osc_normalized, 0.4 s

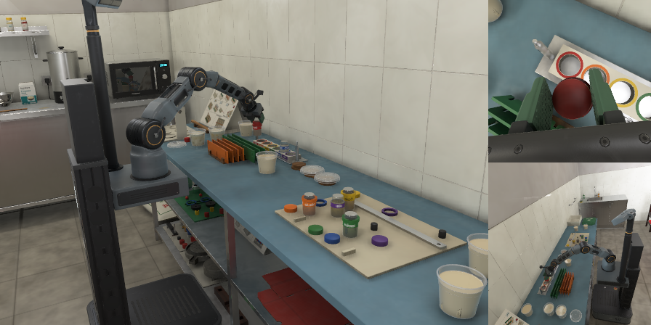R 697 299 959, 56 40 -73, 59 -81 0, 43. Base. Camera -281 -1589 1390, 41 86 -30, 90 -44 -4

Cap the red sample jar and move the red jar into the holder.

[0.163, 0.179, -0.175, -0.005, 0.002, 0.047, 0.30, 0.000, 0.000, 0.000]
